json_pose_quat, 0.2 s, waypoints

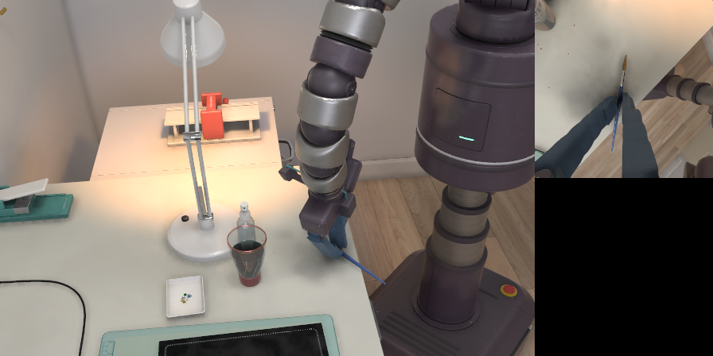R 482 -65 13, -28 -5 -96, -94 -18 29, 14. Camera 1233 450 863, -59 -54 -60, -66 75 -4
{"arm": {"position": [0.482, -0.065, 0.013], "rotation": [0.112, 0.764, -0.628, -0.094], "gripper": 0.014}}

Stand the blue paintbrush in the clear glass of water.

{"arm": {"position": [0.479, -0.067, 0.013], "rotation": [0.119, 0.814, -0.564, -0.080]}}
